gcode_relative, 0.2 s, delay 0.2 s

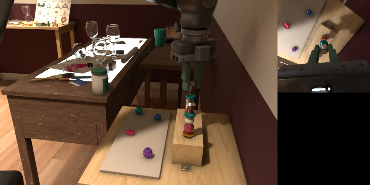R 598 264 951, 0 0 -100, 93 38 0, 24. Camera 435 -389 1204, 3 92 -38, 100 -3 0

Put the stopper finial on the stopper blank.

G91 G1 X-0.7 Y-0.3 Z-3.4 A0.0 B0.0 C0.0 S9.9
